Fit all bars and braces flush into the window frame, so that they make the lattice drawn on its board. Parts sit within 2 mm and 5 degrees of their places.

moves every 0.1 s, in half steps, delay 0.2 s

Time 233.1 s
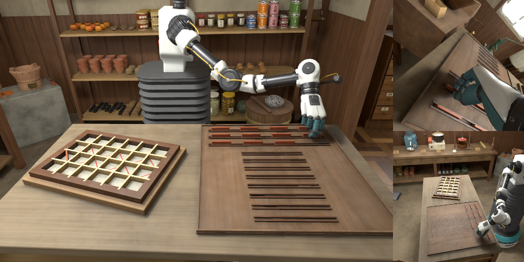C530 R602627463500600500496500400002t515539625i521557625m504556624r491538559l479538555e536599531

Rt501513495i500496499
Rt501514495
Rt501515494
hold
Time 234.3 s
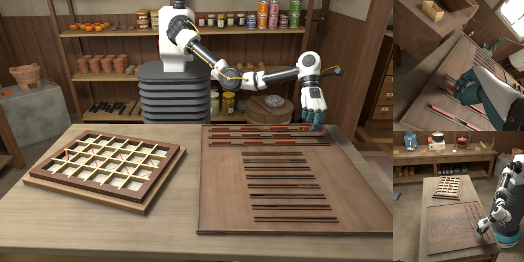C530 R600619462501600500494500400000t516541624i522557625m505555624r491538559l479538555e536596529

R438496461501512486500
R451496471501508490500
R465498482500506492500
R480496491
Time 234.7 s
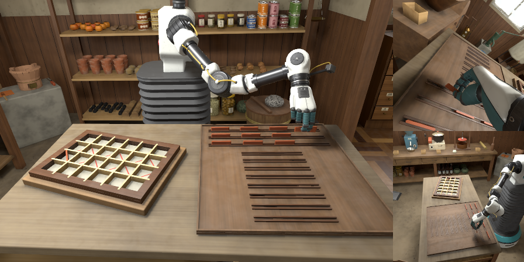C530 R589616454510599500486501401000t516541624i522557625m505555624r491538559l479538555e523598518

hold
hold
hold
hold
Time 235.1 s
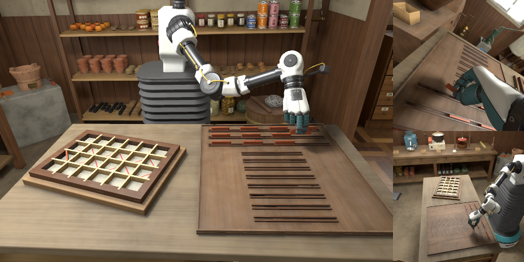C530 R585616451514599500484502401000t516541624i522557625m505555624r491538559l479538555e516598514

hold
B500500495
B499501485
B499503474
B498504463
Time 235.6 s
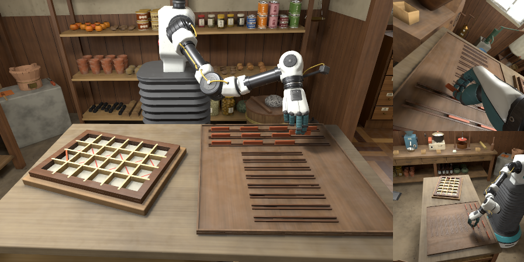C530 R583616450514599500483502401000t516541624i522557625m505555624r491538559l479538555e516598514

B498504453
B498505444
B498506436
B497506429
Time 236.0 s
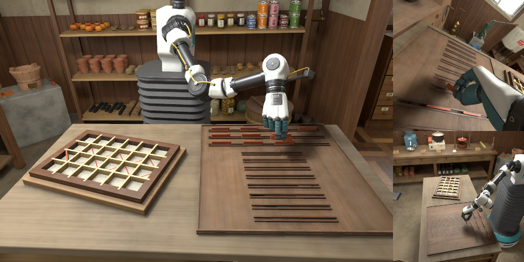C530 R562616441513599498472502404000t516541624i522557625m505555624r491538559l479538555e504598512

B497507424
B497507419
B497508417
B497508416
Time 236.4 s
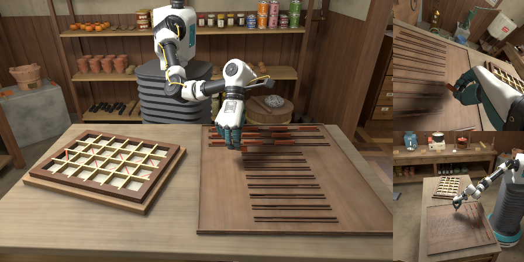C530 R522616430513599495453502412000t516541624i522557625m505555624r491538559l479538555e481598511

B497508416
B497507418
B497507422
B497507427
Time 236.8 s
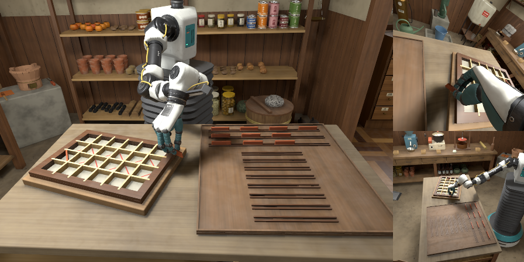C530 R474616428511599492433502426000t516541624i522557625m505555624r491538559l479538555e454598516

B497506433
B498505441
B498504450
B498504458
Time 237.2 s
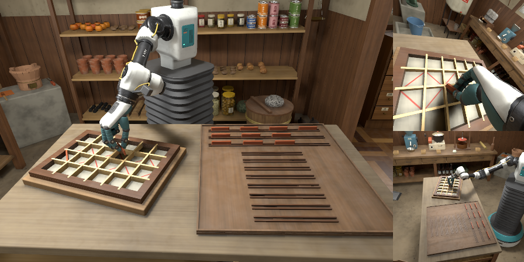C530 R433616435510599490419502441000t516541624i522557625m505555624r491538559l479538555e431598526

B498503469
B499502480
B500501492
R502496502500500502500
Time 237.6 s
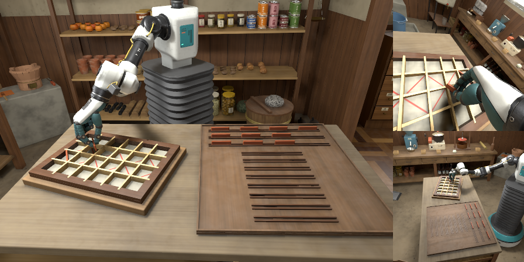C530 R412616442509599489413502450000t516541624i522557625m505555624r491538559l479538555e419598534

hold
hold
hold
hold
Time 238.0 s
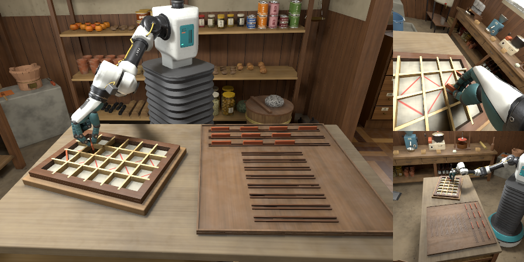C530 R411616443508599489413501451000t516541624i522557625m505555624r491538559l479538555e418598535

R500496504498500502500
R500500506492498508500
R500502508487496511500
R498502508487494511500
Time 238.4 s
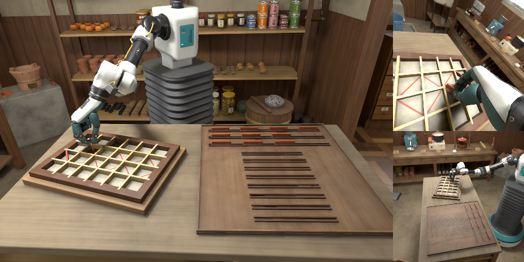C530 R411616443507599488413500451000t516541624i522557625m505555624r491538559l479538555e418599535

R498500508489496509500
R500502504
R502504504
R502508504498500498500
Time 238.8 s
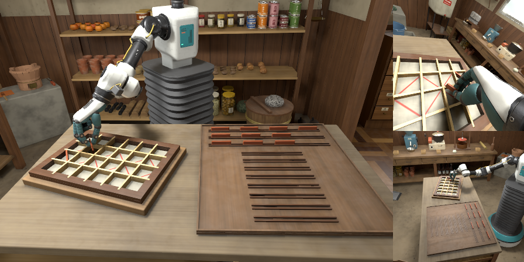C530 R410617444500598481415490449000t516541624i522557625m505555624r491538559l479538555e414601539

R500508504496500498500
R498504506496500498500
R498500508
R497498510502500500500
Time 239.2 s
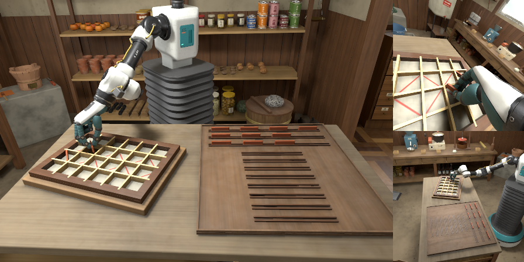C530 R410619444501598479415490449000t516541624i522557625m505555624r491538559l479538555e412603541

R500498508506500502500
R500500502512500507500
R502504498516500509500
R502506498518500509500
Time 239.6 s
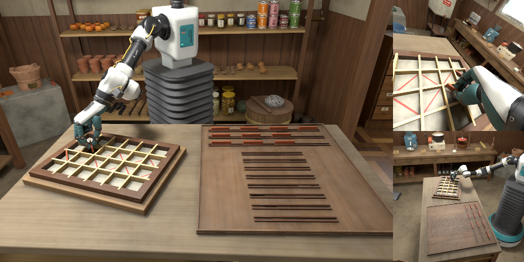C530 R410619445500598481415490449000t516541624i522557625m505555624r491538559l479538555e411602541

R504506498514500507500
R504506500510500505500
R502506500
R500504502502500502500
